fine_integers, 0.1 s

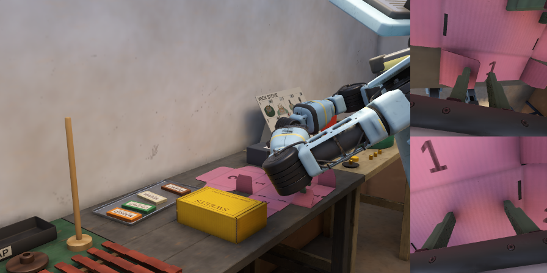R 499 -45 15, 0 0 -100, -1 -100 0, 82. L 384 54 54, -1 -40 -92, -2 -92 40, 29. Base. Camera -175 1370 572, 58 -78 -24, -81 -59 -2
49888,-4511,1474,31415,-127,41,8236,38360,5447,5361,27302,-243,-38,2872,0,0,0

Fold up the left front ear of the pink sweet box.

49800,-4594,-118,31399,-148,-47,8230,38476,5385,3149,27405,-257,-63,2313,-8,10,4
